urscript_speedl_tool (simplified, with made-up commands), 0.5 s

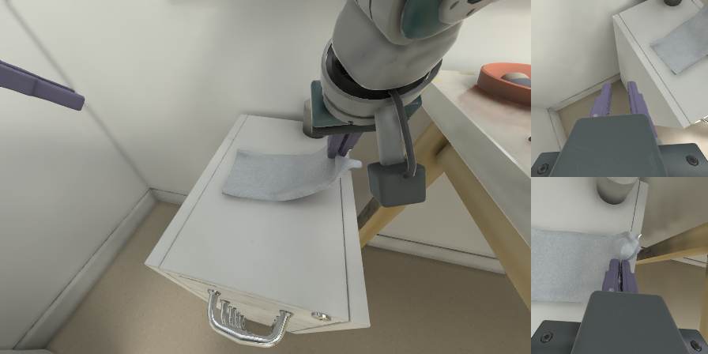R 111 177 215, 23 85 47, 97 -19 -13, 3. L -236 89 208, 39 74 54, 81 0 -59, 22. Head -32 48. Camera 248, 0 74 67, 100 0 0

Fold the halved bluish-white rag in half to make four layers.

right: speedl(in_tool([0.032, 0.030, -0.055, -0.26, 0.00, -0.15]), a=5)
right: rq_move(255)
left: speedl(in_tool([0.000, 0.000, 0.000, 0.00, 0.00, 0.00]), a=5)
left: rq_move(184)
set_head([0.00, 0.00])
